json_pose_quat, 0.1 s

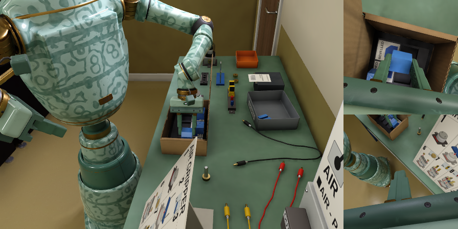R 452 -286 334, 0 62 -79, 100 1 0, 0. L 433 121 54, 18 -28 -94, -83 -55 0, 37. Base. Camera 906 -416 642, -58 57 -58, 74 67 -7
{"right": {"position": [0.452, -0.286, 0.334], "rotation": [0.232, -0.666, -0.670, -0.231], "gripper": 0.000}, "left": {"position": [0.433, 0.121, 0.054], "rotation": [0.081, 0.869, -0.465, 0.149], "gripper": 0.037}, "base": [0.000, 0.000, 0.000]}

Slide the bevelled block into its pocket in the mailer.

{"right": {"position": [0.452, -0.286, 0.333]}, "left": {"position": [0.427, 0.108, 0.054], "rotation": [0.081, 0.868, -0.466, 0.149], "gripper": 0.027}}
